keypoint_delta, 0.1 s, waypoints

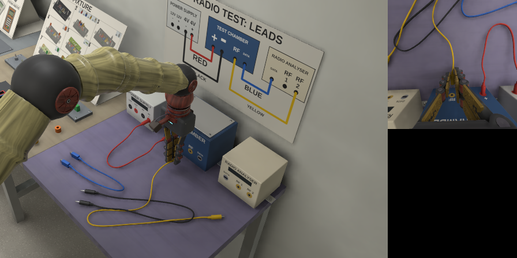R 18 862 856, 0 100 0, -72 0 69, 10. Camera 918, 6 66 75, 100 -9 0

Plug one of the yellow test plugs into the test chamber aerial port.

R501502500494500509508500495
